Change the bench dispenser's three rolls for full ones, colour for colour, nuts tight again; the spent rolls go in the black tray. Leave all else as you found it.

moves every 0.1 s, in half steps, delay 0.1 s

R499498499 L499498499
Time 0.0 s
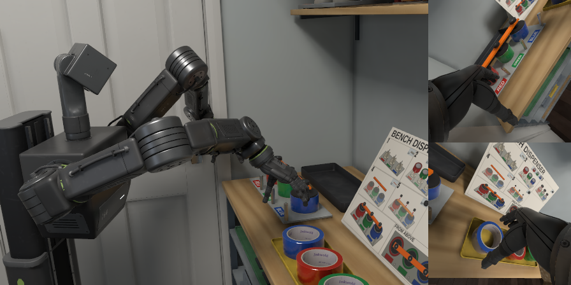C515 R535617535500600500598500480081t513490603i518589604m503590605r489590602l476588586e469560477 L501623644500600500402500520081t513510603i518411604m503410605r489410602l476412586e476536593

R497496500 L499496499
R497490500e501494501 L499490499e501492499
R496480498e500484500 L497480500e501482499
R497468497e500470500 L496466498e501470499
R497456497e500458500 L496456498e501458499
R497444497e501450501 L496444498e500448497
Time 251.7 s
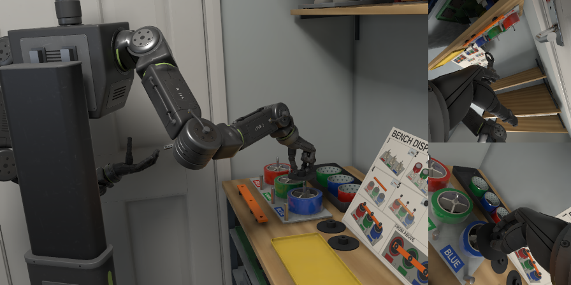C515 R555615586499600500589501545016t512524604i520551605m505555605r491536547l482535543e483572519 L435600622546413516413459525081t513510603i518411604m503410605r489410602l476412586e339594582

R509522516
R503516506
hold
hold
hold
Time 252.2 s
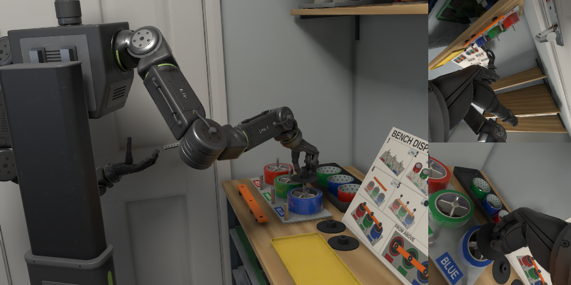C515 R557619589500600500588500547016t512524604i520551605m505555605r491536547l482535543e486573522 L435600622546413516413459525081t513510603i518411604m503410605r489410602l476412586e339594582

R497500500
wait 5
R496498498
hold
hold
hold
hold
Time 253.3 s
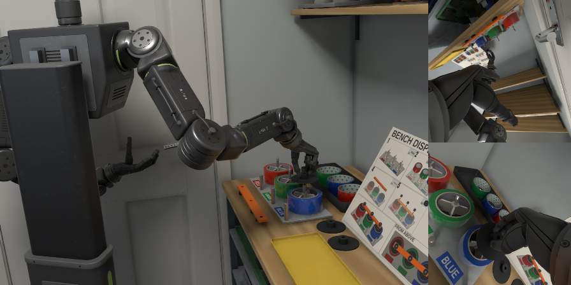C515 R556619589500600500588500547016t512524604i520551605m505555605r491536547l482535543e486573522 L435600622546413516413459525081t513510603i518411604m503410605r489410602l476412586e339594582

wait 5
R499500501
R498504504
R498506504
R498510504
R497512503i498490496
R497514503
R496514501
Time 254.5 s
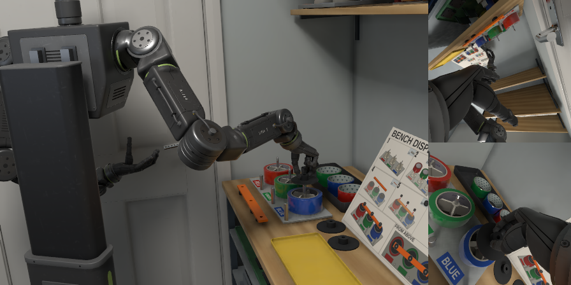C515 R556620589500600500588500547016t512524604i520551605m505555605r491536547l482535543e486574523 L435600622546413516413459525081t513510603i518411604m503410605r489410602l476412586e339594582

R499514501
R499514501
R499516501
R497516500
R497516500
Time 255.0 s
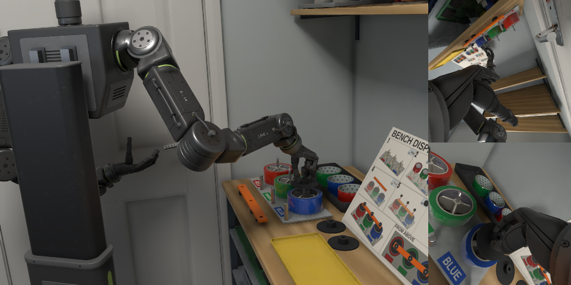C515 R556623590500600500588500547016t512524604i520550605m505554605r491536547l482535543e485575523 L435600622546413516413459525081t513510603i518411604m503410605r489410602l476412586e339594582

R497516500t503520493i498491497m500491497
R499498499
hold
hold
R499492501
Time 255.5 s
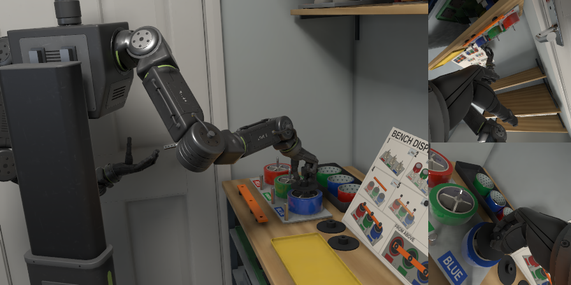C515 R556625589500600500588500547016t513524604i520551605m505554605r491536547l482535543e485575524 L435600622546413516413459525081t513510603i518411604m503410605r489410602l476412586e339594582

hold
Rt500519493
R497500500
R497502500
R497506500
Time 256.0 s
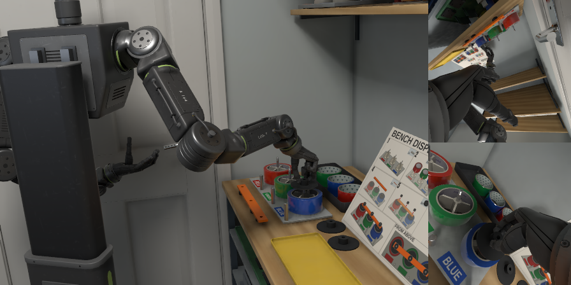C515 R556624590500600500588500547016t513524604i520551605m505554605r491536547l482535543e485575523 L435600622546413516413459525081t513510603i518411604m503410605r489410602l476412586e339594582

R496510501
R496512501
R497514500
R497514500
R499516501
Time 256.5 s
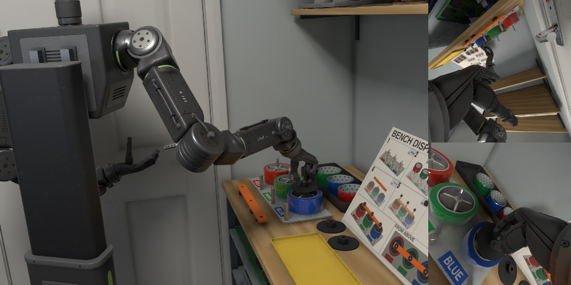C515 R556626590500600500588500547016t512524604i520551605m505555605r491536547l482535543e484576524 L435600622546413516413459525081t513510603i518411604m503410605r489410602l476412586e339594582

R499516501
R499514501
R497514500
R497510500
hold
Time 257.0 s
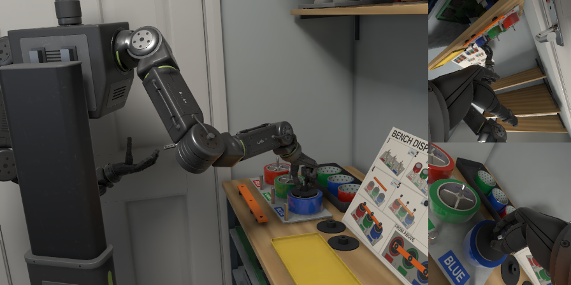C515 R556629590500600500588500547016t512524604i520551605m505554605r491536547l482535543e484577525 L435600622546413516413459525081t513510603i518411604m503410605r489410602l476412586e339594582

hold
hold
hold
Rt501512497i499494498m500494498
R500496500t500502500i500499500m500499500
Rt500499500i500501500m500501500
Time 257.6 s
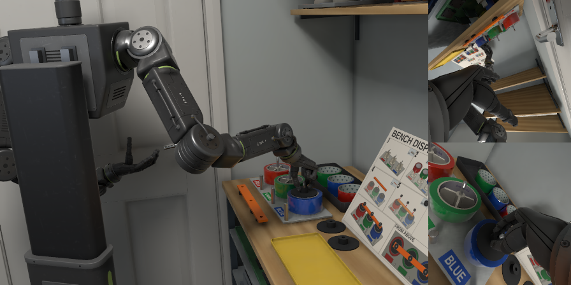C515 R556630590500600500588500547016t512524604i520551605m505555605r491536547l482535543e484577525 L435600622546413516413459525081t513510603i518411604m503410605r489410602l476412586e339594582

R500494500t500499500i500502500m500502500
Rt500499500i500502500m500502500
R497490500t500501500i500499500m500499500
R497468500t500497500i500504500m500504500
R499442496t500493500i500510500m500507500r500500501l501498502
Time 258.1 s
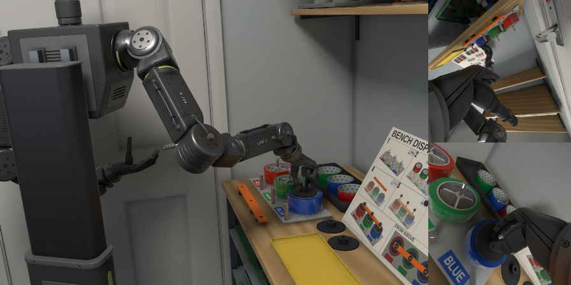C515 R556629590500600500588500547021t512521605i520553605m505557606r491536547l482535543e484577525 L435600622546413516413459525081t513510603i518411604m503410605r489410602l476412586e339594582

R504424478499504499500t501493500r500498505l500498505
R513424452499510499500t501496500i500507500r500499504l500499504
R522456417500520500500r500498504l500500502
R531496389500532500500r500499504l501500501
R536530371500538500500m501500500r500499504l501500501
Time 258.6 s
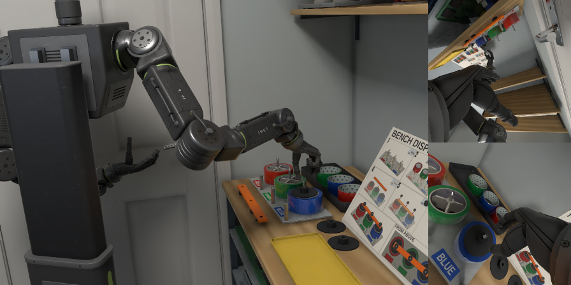C515 R558618584500600500590500543036t513515605i520563605m505564606r492535551l482533547e484573520 L435600622546412516412459525081t513510603i518411604m503410605r489410602l476412586e339594582

R540550363500542500500r500501503
R540558360499540499500r500500502l500500501
R540560360499540499500r500500501l500500501
R537560363497540500500l500500501
R537558368497538500500l500500501
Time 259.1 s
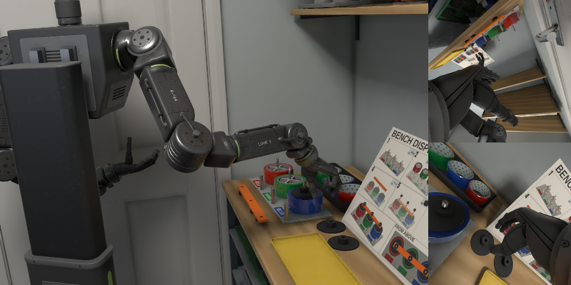C515 R566626559500600501598500520036t513515605i520563605m506564606r492534555l482533548e478573517 L435599622546413516413459525081t513510603i518411604m503410605r489410602l476412586e339594582

R532554384499534499500l500500501
R525548406499528499500l500500501
R517542438
R508534468
R502524487
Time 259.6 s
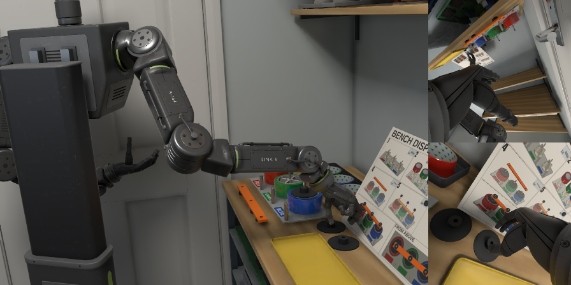C515 R572636538500600501600500499036t513515605i520563605m506564606r492534556l482533550e478574519 L435599622546413516413459525081t513510603i518411604m503410605r489410602l476412586e339594582

hold
hold
hold
hold
R499516499t500503500i500498500m500498500
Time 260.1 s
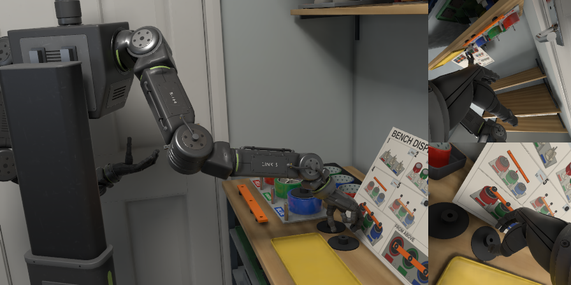C515 R572639536500600500600500497036t513515605i520563605m506564606r492534556l482533550e478575520 L435600622546413516413459525081t513510603i518411604m503410605r489410602l476412586e339594582

R497530497t500505499m500497499
R497538497t500502500m500498500
R497534497t500506499i500497500m500497499
R497522500t500499500i500499500m499500500
hold
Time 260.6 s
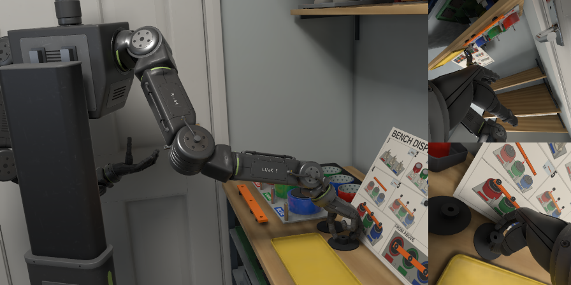C515 R572645536500600500600500497028t513520604i520560605m506560605r492534556l482533550e479576522 L435599622546413516413459525081t513510603i518411604m503410605r489410602l476412586e339594582

Ri500501500m500501500
Rt500501500i500498500m500498500
Rt500508500i500492500m500492500
Rt500502500i500499500m500499500
Rt500508499i500496499m500497499r500500499l501500499
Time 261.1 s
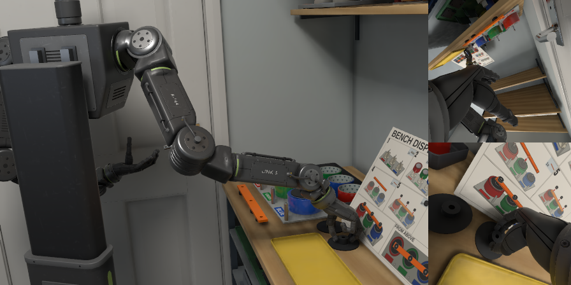C515 R572646536500600500600500497023t513522604i520556605m505557605r492534556l482533550e479577522 L435600622546412516413459525081t513510603i518411604m503410605r489410602l476412586e339594582

Rt500499500i500499500m500499500r500501500l501500500
Rt501508498i499494499m500495499r500500499
Rt501513496i499491498m500492498r500500497l500500498
Rt502517495m500492497
Rt501517495i499492498m500492497
